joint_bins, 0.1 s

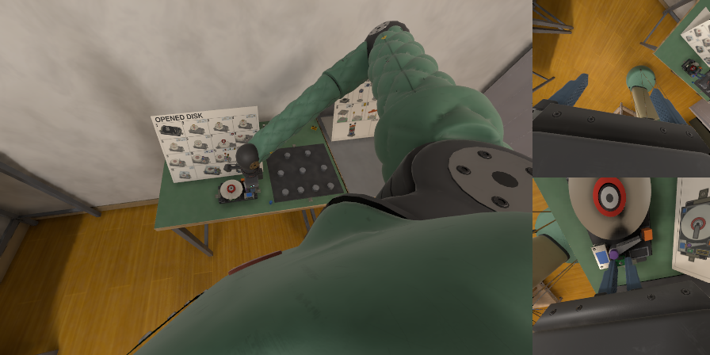R joints 83 49 -125 129 -122 63 22, 490 -194 54, 0 0 -100, 92 -39 0, 15. L joints 160 78 -133 118 113 -106 38, 549 500 642, 0 0 -100, 0 -100 0, 110. Torso joints 871. Base. Head -32 58. Camera 120 -33 770, 45 -28 -85, -52 -85 1

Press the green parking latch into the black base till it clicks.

128 128 128 128 128 128 128 0 128 128 128 128 128 128 128 255 128 128 128 128 128 128
